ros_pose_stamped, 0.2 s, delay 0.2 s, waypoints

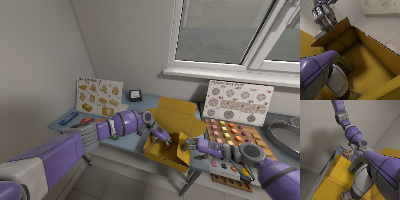R 417 -119 888, 10 46 -88, 17 86 47, 58, tips 15 9 125, 21 81 125, 4 84 125, -12 85 122. L 479 35 797, 1 -2 -100, 9 100 -2, 64, tips 18 -6 124, 21 -85 126, 4 -85 125, -12 -86 122. Base. Camera 137 20 1396, 78 19 -60, 24 -97 0
right_pose: {position: {x: 0.4166, y: -0.1189, z: 0.8877}, orientation: {x: 0.095, y: 0.965, z: 0.242, w: 0.026}}
right_gripper: {position: 0.0583}
right_thumb: {thumb_x: 0.0150, thumb_y: 0.0094, thumb_z: 0.1246}
right_index: {index_x: 0.0207, index_y: 0.0812, index_z: 0.1253}
right_middle: {middle_x: 0.0038, middle_y: 0.0843, middle_z: 0.1251}
right_ring: {ring_x: -0.0121, ring_y: 0.0847, ring_z: 0.1217}
left_pose: {position: {x: 0.4793, y: 0.0348, z: 0.7969}, orientation: {x: 0.047, y: 0.999, z: -0.010, w: 0.006}}
left_gripper: {position: 0.0642}
left_thumb: {thumb_x: 0.0176, thumb_y: -0.0058, thumb_z: 0.1236}
left_index: {index_x: 0.0212, index_y: -0.0849, index_z: 0.1258}
left_middle: {middle_x: 0.0040, middle_y: -0.0851, middle_z: 0.1254}
left_ring: {ring_x: -0.0123, ring_y: -0.0862, ring_z: 0.1218}
base: {forward: 0.0000, left: 0.0000, turn_left: 0.000}

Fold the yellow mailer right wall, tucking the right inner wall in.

right_pose: {position: {x: 0.4229, y: -0.0997, z: 0.8563}, orientation: {x: 0.062, y: 0.990, z: 0.127, w: 0.010}}
right_gripper: {position: 0.0613}
right_thumb: {thumb_x: 0.0151, thumb_y: 0.0087, thumb_z: 0.1245}
right_index: {index_x: 0.0207, index_y: 0.0865, index_z: 0.1251}
right_middle: {middle_x: 0.0035, middle_y: 0.0850, middle_z: 0.1253}
right_ring: {ring_x: -0.0122, ring_y: 0.0846, ring_z: 0.1217}
left_pose: {position: {x: 0.4770, y: 0.0374, z: 0.7836}, orientation: {x: 0.052, y: 0.999, z: -0.011, w: 0.011}}
left_gripper: {position: 0.0608}
left_thumb: {thumb_x: 0.0154, thumb_y: -0.0091, thumb_z: 0.1240}
left_index: {index_x: 0.0213, index_y: -0.0842, index_z: 0.1256}
left_middle: {middle_x: 0.0040, middle_y: -0.0848, middle_z: 0.1258}
left_ring: {ring_x: -0.0123, ring_y: -0.0863, ring_z: 0.1218}
base: {forward: 0.0000, left: 0.0003, turn_left: 0.001}
